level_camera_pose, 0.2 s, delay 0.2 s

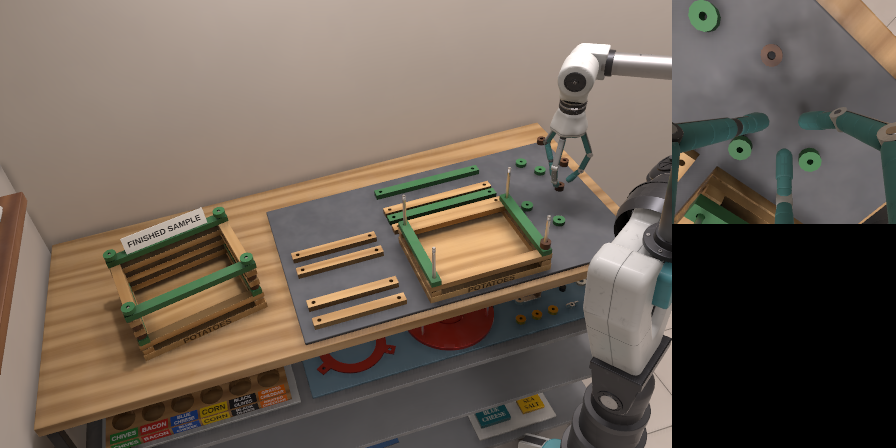R 454 1048 1280, -2 100 -1, 43 0 -90, 30, tips 0 -22 199, 19 10 200, -18 11 199. Base. Camera 1144, -7 66 74, 99 11 0
R614762570498600499543500410030t500500500i500500500m500500500 B500500500

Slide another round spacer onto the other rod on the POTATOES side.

R620771585499600500547500412030m501500500
